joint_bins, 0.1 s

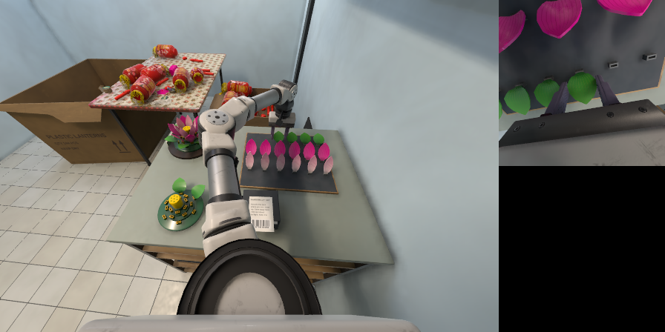R joints -19 97 99 64 80 85 -39, 870 -141 45, 0 0 -100, 9 100 0, 50. Torso joints 581. Base. Head 0 50. Camera 247 0 568, 64 0 -77, 0 -100 0

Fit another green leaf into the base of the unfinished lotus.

128 128 128 128 128 128 128 102 128 128 128 128 128 128
